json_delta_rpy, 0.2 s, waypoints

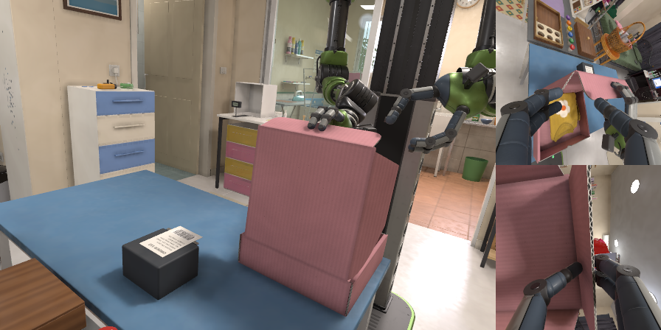R 639 -4 1084, 100 0 2, -2 0 100, 0, tips 0 -3 142, 12 14 146, -12 14 145. L 608 150 1114, 53 -59 -62, -22 -79 57, 46, tips 0 32 145, 12 -31 146, -12 -31 146. Base. Camera 1237 244 1188, -79 -54 -28, -58 81 8

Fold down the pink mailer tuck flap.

{"right": {"position": {"x": 4.0, "y": -2.1, "z": -16.0}, "rotation": {"roll": -0.1, "pitch": -6.3, "yaw": 0.0}, "thumb": {"thumb_x": 0.0, "thumb_y": 1.0, "thumb_z": -0.5}, "index": {"index_x": 0.0, "index_y": -8.3, "index_z": -3.2}, "middle": {"middle_x": 0.0, "middle_y": -12.3, "middle_z": -4.9}}, "left": {"position": {"x": -0.2, "y": 0.7, "z": 0.3}, "rotation": {"roll": 0.4, "pitch": 0.2, "yaw": 0.2}, "thumb": {"thumb_x": 0.0, "thumb_y": 0.3, "thumb_z": -0.1}, "index": {"index_x": 0.0, "index_y": -0.2, "index_z": 0.0}, "middle": {"middle_x": 0.0, "middle_y": -0.2, "middle_z": 0.0}}, "base": {"forward": 0.2, "left": 0.5, "turn_left": 0.0}}
